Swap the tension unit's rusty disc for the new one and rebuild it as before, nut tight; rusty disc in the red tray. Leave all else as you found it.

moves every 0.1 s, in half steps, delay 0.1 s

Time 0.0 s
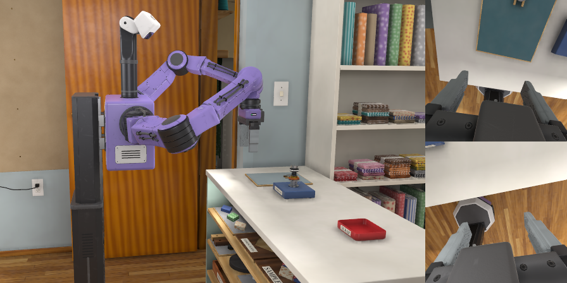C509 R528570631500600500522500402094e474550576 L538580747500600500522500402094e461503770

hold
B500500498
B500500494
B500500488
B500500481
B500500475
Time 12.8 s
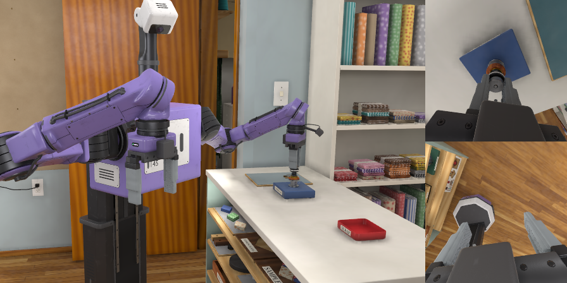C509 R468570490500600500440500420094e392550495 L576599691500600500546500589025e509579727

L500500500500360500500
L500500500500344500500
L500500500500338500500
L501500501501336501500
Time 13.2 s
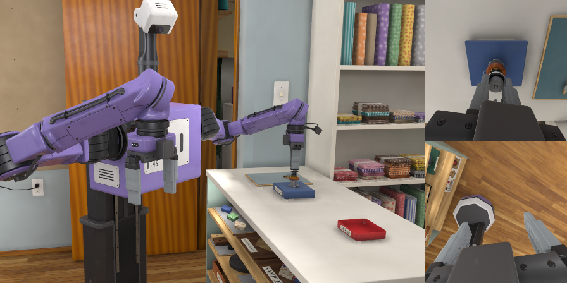C509 R468570490500600500440500420094e392550495 L576599691500600500478500598025e506569731

L500500503501336501500
L500500503500336500500
L500500503500338500500
L500500503500338500500
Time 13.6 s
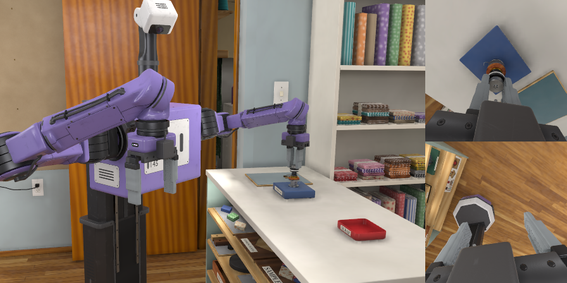C509 R468570490500600500440500420094e392550495 L576599691500600500406500535025e505561733

L500500503501338501500e497462503
L500500503501336501500
L499500501501336501500
L499500501500336500500
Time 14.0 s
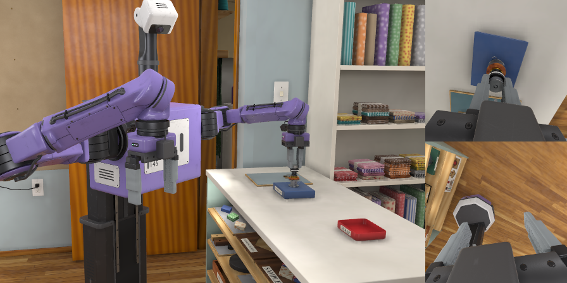C509 R468570490500600500440500420094e392550495 L576599691500600500408500460025e504555733

L499500501500336500500
L499500501500336500500
L499500501500336500500
L499500501500338500500
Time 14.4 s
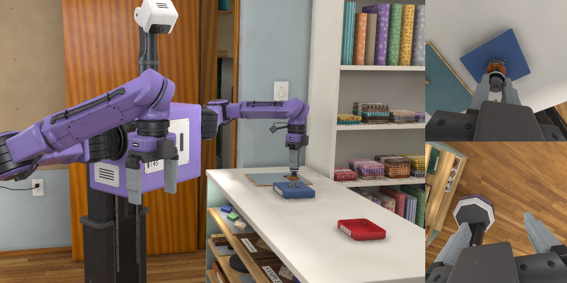C509 R468570490500600500440500420094e392550495 L577599691500600500473500404025e504548733

L499500501500338500500
L499500501500338500500
L499500501500336500500e496458493
L499500501500336500500
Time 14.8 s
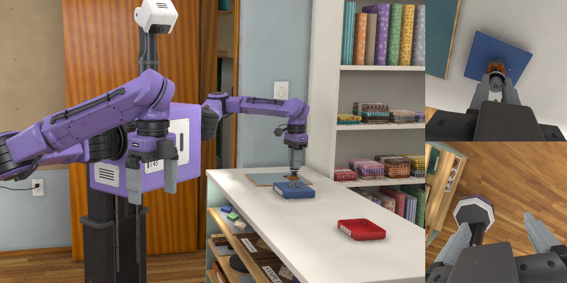C509 R468570490500600500440500420094e392550495 L576599691500600500557500418025e503541732

L499500501500336500500
L499500501500342500500
L499500501500364500500
L500500500500392500500
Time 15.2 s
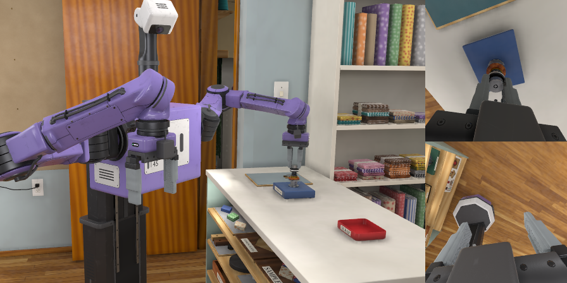C509 R468570490500600500440500420094e392550495 L576599692500600500600500500025e503533730

L500500500500414500500
L499500501500424500500e500424469
L499500501500426500500e504370434
L499500501500420500500e516326391
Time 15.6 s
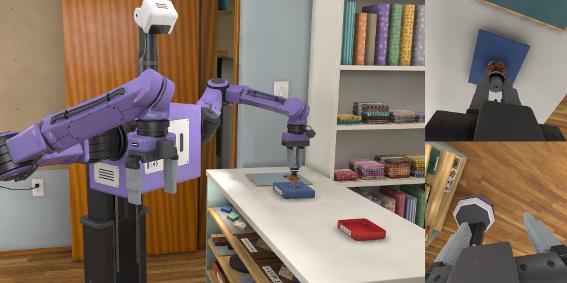C509 R468570490500600500440500420094e392550495 L576599692500600499590500544025e503523726

L499500501501416501500e530322357
L501502501501424501500e537358362
L503502503501448501500
hold
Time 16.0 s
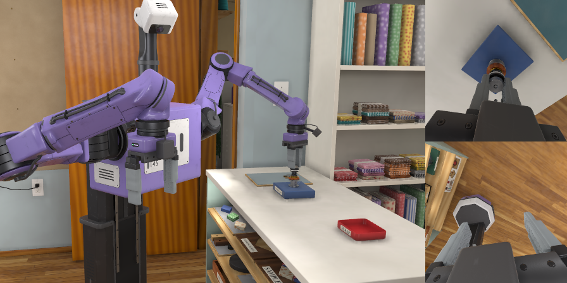C509 R468570490500600500440500420094e392550495 L576599691500600499567501574025e507500707

hold
hold
hold
hold
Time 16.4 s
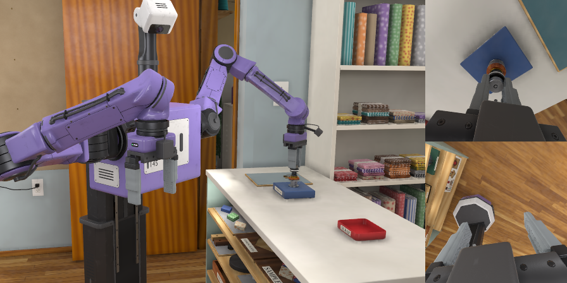C509 R468570490500600500440500420094e392550495 L576599691500600499561501579025e507498705

L501502501500500500500
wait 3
L501502501500502500510
hold
hold
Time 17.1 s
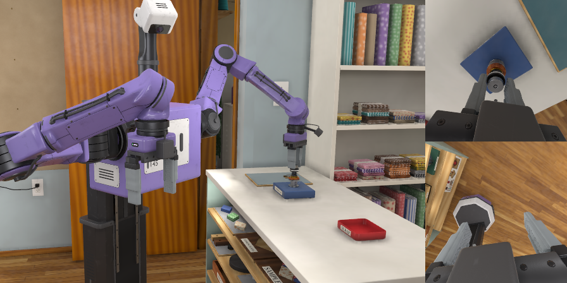C509 R468570490500600500440500420094e392550495 L576599692500600499561501579035e507498705

L500500500500500500500
L500498500500512500500
L500498500503554500500
L501500501503602500500
